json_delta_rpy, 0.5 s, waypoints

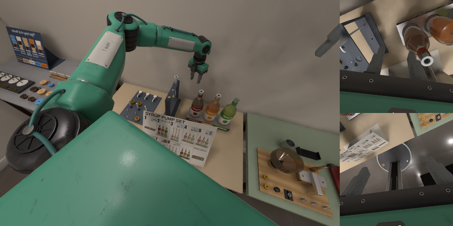R 485 -126 710, 0 0 -100, 0 -100 0, 110. L 717 267 325, 0 -1 -100, -26 -97 1, 44. Base. Head 35 54. Camera 116 42 831, 47 33 -82, 57 -82 0

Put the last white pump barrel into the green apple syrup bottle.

{"right": {"position": {"x": 0.1, "y": 0.6, "z": 0.0}}, "left": {"position": {"x": 9.3, "y": 149.6, "z": -6.7}, "rotation": {"roll": 0.3, "pitch": -0.3, "yaw": 0.0}}, "base": {"forward": -0.1, "left": 0.0, "turn_left": 0.0}}
